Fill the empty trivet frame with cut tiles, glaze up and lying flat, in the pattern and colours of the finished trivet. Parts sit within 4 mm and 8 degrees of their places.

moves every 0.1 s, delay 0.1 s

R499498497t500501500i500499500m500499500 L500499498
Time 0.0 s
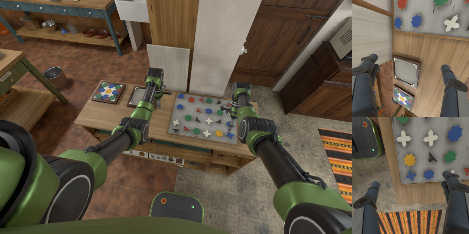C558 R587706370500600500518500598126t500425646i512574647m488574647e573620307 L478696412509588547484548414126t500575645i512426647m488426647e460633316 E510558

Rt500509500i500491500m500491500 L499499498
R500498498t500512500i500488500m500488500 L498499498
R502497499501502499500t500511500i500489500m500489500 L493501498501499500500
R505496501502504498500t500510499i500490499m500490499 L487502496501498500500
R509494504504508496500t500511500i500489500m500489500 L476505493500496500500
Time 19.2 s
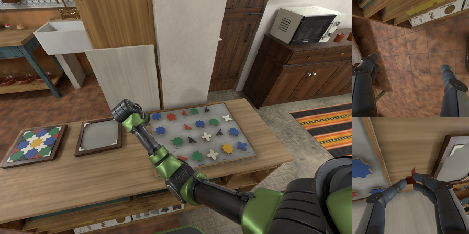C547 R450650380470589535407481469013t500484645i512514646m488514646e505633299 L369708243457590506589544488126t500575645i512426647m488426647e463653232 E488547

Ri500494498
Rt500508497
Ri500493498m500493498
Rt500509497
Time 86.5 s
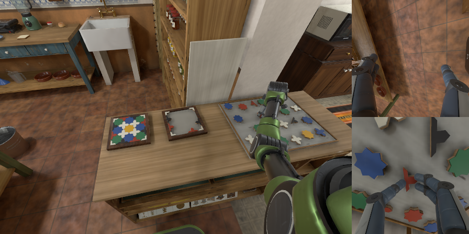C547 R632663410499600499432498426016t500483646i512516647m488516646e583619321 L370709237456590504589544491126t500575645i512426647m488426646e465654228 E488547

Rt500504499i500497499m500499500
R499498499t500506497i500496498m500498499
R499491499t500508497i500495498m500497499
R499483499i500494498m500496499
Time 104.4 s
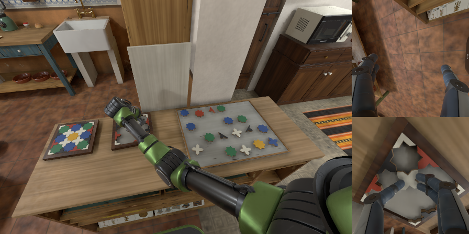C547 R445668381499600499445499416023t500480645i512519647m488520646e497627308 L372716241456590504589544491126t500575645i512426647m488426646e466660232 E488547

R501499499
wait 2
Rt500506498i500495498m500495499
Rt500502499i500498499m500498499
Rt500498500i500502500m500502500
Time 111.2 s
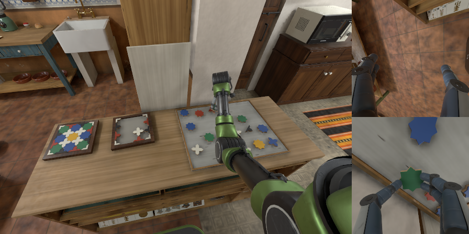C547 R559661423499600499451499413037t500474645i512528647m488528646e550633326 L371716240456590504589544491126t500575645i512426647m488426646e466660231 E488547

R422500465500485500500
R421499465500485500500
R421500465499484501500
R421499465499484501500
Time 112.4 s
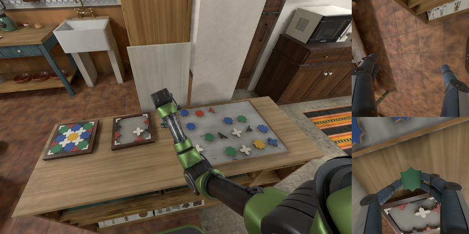C547 R481661389501600498503498400037t500474645i512528647m488528646e521644306 L371716241456590504589544491126t500575645i512426647m488426646e466660232 E488547

R439504470500487500500
R451505476500489500500
R468504484
R482502491500496501500
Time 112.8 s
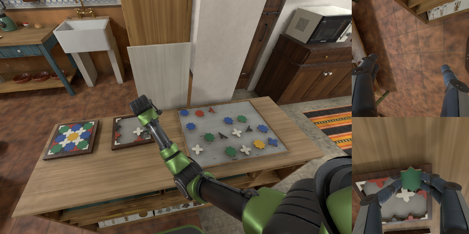C548 R463661377501600499518498402037t500474645i512528647m488528646e516641300 L375715239456590505589544490126t500575645i512426647m488426646e469659230 E488547

R492501496
R498500498
hold
hold
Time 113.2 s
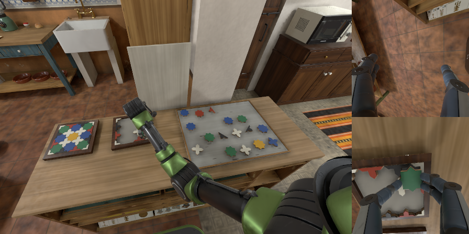C548 R458662375501600499522498402037t500474645i512528647m488528646e514641299 L375715239456590505589544490126t500575645i512426647m488426646e469659230 E488547

hold
hold
R502499500
R503499500
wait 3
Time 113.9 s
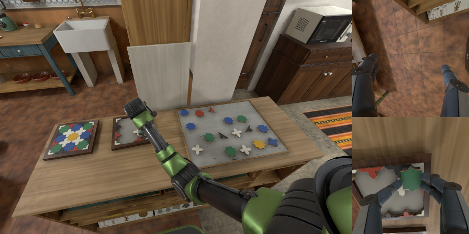C547 R454663377501600498523498403037t500474645i512528647m488528646e511642301 L371716241456590504589544491126t500575645i512426647m488426646e466660232 E488547

hold
R501503499500499500500
R501507500
R501509500
R501509500500499500500
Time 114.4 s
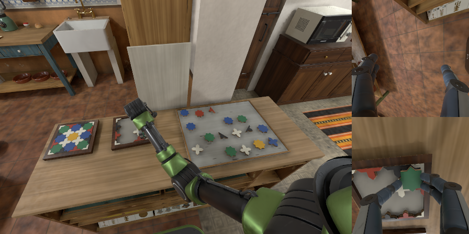C548 R459663375501600498523498403037t500474645i512528647m488528646e514641299 L375715239456590505589544490126t500575645i512426647m488426646e469659230 E488547

R501507499
R501506499
R501504499
hold
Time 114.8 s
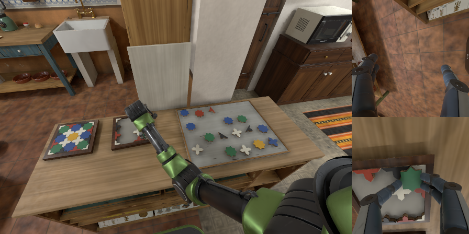C547 R455667377501600498524498403037t500474645i512528647m488528646e511643301 L371716241456590504589544491126t500575645i512426647m488426646e466660232 E488547

R501501499
hold
hold
hold
Rt500509497
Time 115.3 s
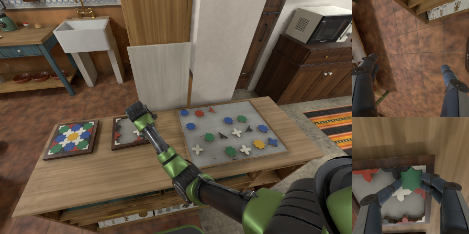C548 R459667375501600498523498403037t500474645i512528647m488528646e515642298 L375715239456590505589544490126t500575645i512426647m488426646e469659230 E488547

Rt500506499i500494499m500494499
Rt500499500i500499500m500499500
Rt500496501i500502500m500502500
Rt500495501
hold
Rt500498500
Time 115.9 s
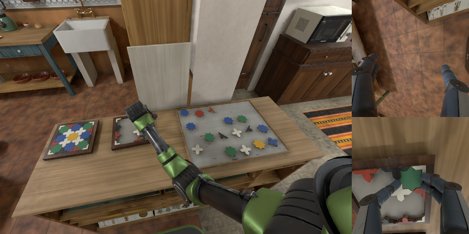C548 R459667375501600498523498403041t500471645i512529647m488529646e515642298 L375715239456590505589544490126t500575645i512426647m488426646e469659230 E488547

R501497500
R501495500
R503492501500501500500
R507490502500503500500
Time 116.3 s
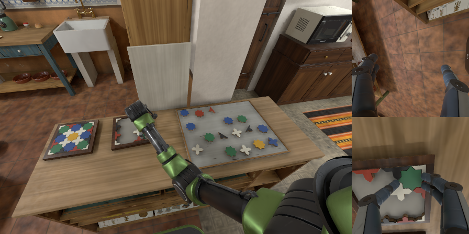C548 R459666375501600498523498403044t500469645i512530647m488530646e515642298 L375715239456590505589544490126t500575645i512426647m488426646e469659230 E488547

R519488508500508500500
R533487515500513500500
R552489524500520500500
R567492531500527500500
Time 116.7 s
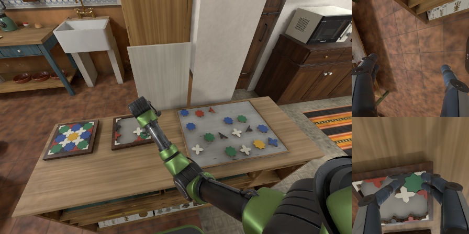C548 R465662379501600498514498401044t500469645i512530647m488530646e516641300 L375715239456590505589544490126t500575645i512426647m488426646e469659230 E488547

R579496536500532500500
R585497539500535500500
R588499540500536500500
R588499541500536499500
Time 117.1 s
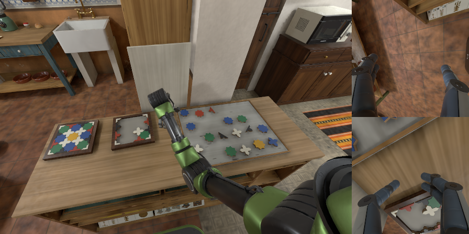C548 R491661390499600498477498403044t500469645i512530647m488530646e524642305 L375715239456590505589544490126t500575645i512426647m488426646e469659230 E488547

R588499541501536499500
R588499541501535499500
R588499540501535499500
R588499540500534499500
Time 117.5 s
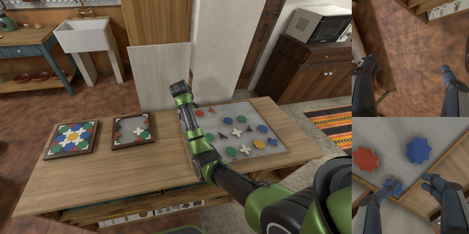C547 R516662407499600498441498419044t500469645i512530647m488530646e529639316 L371716240456590504589544491126t500575645i512426647m488426646e466660231 E488547

R586500539500533500500
R582501537500531500500
R570502532501527499500
R556503525501521499500
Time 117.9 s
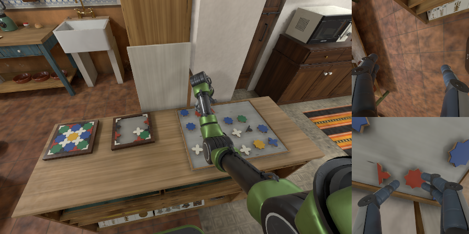C547 R544663420498600498415497447044t500469645i512530647m488530646e539631327 L371716240456590504589544491126t500575645i512426647m488426646e466660231 E488547

R537502516501514499500
R521501509501508499500
R509500503
hold
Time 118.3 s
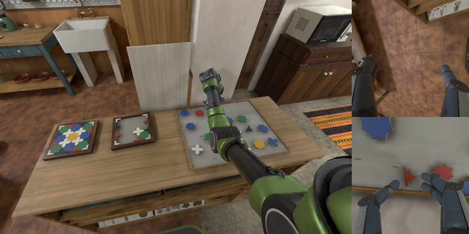C547 R556664425498600499408498461044t500469645i512530647m488530646e545623334 L371716240456590504589544491126t500575645i512426647m488426646e466660231 E488547

hold
R500499499500500500500
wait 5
R499499499
hold
hold
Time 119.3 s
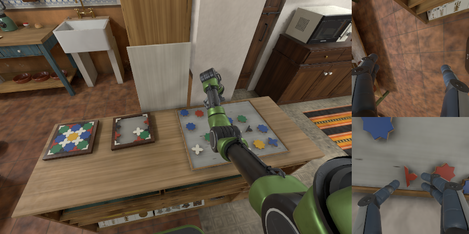C547 R556664426499600499408498462044t500469645i512530647m488530646e546622334 L371716240456590504589544491126t500575645i512426647m488426646e466660231 E488547

hold
R499507499t500504500i500496500m500496500
R499514500t500512500i500488500m500488500
R499517499t500512500i500488500
R500513500t500502500i500498500m500498500
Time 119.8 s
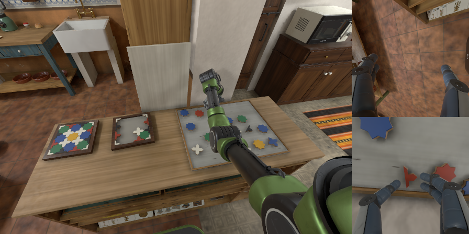C547 R556666426499600499408498462036t500473646i512526647m488526647e545622334 L371716240456590504589544491126t500575645i512426647m488426646e466660231 E488547

R500507499t500509497i500492498m500493498
R500503499t500505500i500494500m500495500
Rt500509500i500495500m500490500
Rt500502502i500496501m500497501
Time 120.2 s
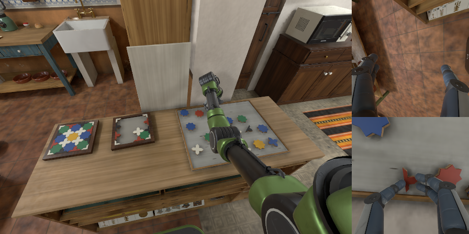C547 R556669426499600499408498462017t500483644i512517646m488517646e545623334 L371716240456590504589544491126t500575645i512426647m488426646e466660231 E488547

Rt500504500i500495500m500496500
Rt500505498i500495498m500496498
Rt500513494i500490496m500489496
R500499499t500517492i500487494m500486494
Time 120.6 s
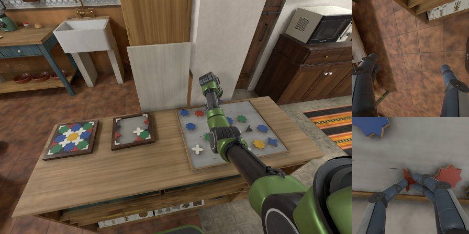C547 R556669426499600499408498462010t500486645i512513647m488514647e545623334 L371716240456590504589544491126t500575645i512426647m488426646e466660231 E488547

R501492499t500512495i500490496m500489496
R500484499t500513494i500489495
R498478497t500509496i500492497m500492497
R493477494500497500500
